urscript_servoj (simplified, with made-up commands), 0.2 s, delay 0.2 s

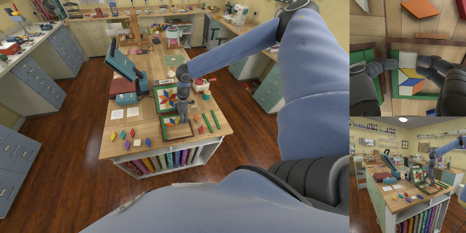R joints 102 36 -124 120 -61 -5 -10, 625 -178 27, 0 1 -100, -100 1 0, 43, tips 0 -34 159, 15 31 160, -15 31 160. Torso joints 772. Base. Head -12 52. Camera 130 -22 719, 59 -13 -80, -22 -98 0
servoj([1.7769, 0.6336, -2.1695, 2.0872, -1.0696, -0.0872, -0.1781])
rq_move(183)
set_thumb([0.000, -0.034, 0.159])
set_index([0.015, 0.031, 0.160])
set_middle([-0.015, 0.031, 0.160])
set_torso([0.772])
set_base([0.000, 0.000, 0.0000])
set_head([-0.2174, 0.9162])

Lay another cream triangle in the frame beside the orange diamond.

servoj([1.8204, 0.6846, -2.1829, 2.1018, -1.0784, -0.0596, -0.2162])
rq_move(182)
set_thumb([0.000, -0.033, 0.159])
set_index([0.015, 0.032, 0.160])
set_middle([-0.015, 0.032, 0.160])
set_base([0.000, 0.000, 0.0003])
